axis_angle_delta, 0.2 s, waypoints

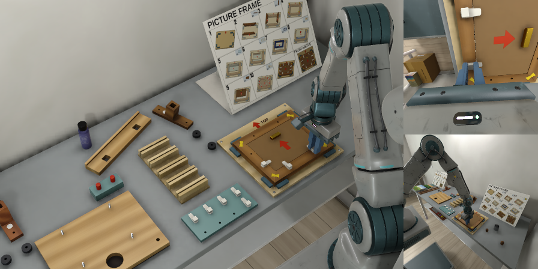R 437 -229 51, -1 0 -100, 100 2 -1, 11. Base. Camera -223 643 1224, 55 -40 -73, -58 -81 0

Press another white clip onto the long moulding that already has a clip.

position: 0.0 0.0 -0.3; rotation: 0.34 -0.94 -0.05 0.1; gripper: 0.0
base: 0.0 0.0 0.0
